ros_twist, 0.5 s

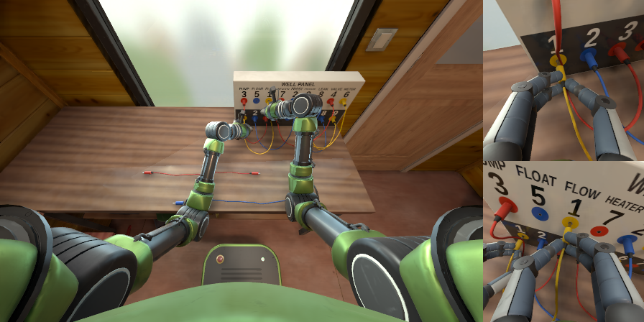R 705 -124 172, 84 7 -54, 25 -93 26, 1, tips 0 -8 146, 12 10 147, -12 9 148. L 705 -10 66, 84 -14 -53, -25 -96 -14, 2, tips 0 11 146, 12 -10 147, -12 -7 147. Base. Head 0 56. Camera 104 0 638, 55 0 -83, 0 -100 0

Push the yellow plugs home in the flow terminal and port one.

right_twist: {linear: {x: 0.039, y: 0.002, z: 0.003}, angular: {x: 0.00, y: 0.00, z: 0.00}}
right_gripper: {position: 0.001}
right_thumb: {thumb_x: 0.000, thumb_y: 0.036, thumb_z: -0.022}
right_index: {index_x: 0.000, index_y: -0.032, index_z: -0.013}
right_middle: {middle_x: 0.000, middle_y: -0.028, middle_z: -0.014}
left_twist: {linear: {x: 0.041, y: -0.006, z: 0.004}, angular: {x: 0.00, y: 0.00, z: 0.00}}
left_gripper: {position: 0.000}
left_thumb: {thumb_x: 0.000, thumb_y: -0.037, thumb_z: -0.020}
left_index: {index_x: 0.000, index_y: 0.029, index_z: -0.013}
left_middle: {middle_x: 0.000, middle_y: 0.020, middle_z: -0.013}
cmd_vel: {linear: {x: 0.000, y: 0.000}, angular: {z: 0.000}}
head: {pan: 0.00, tilt: 0.00}
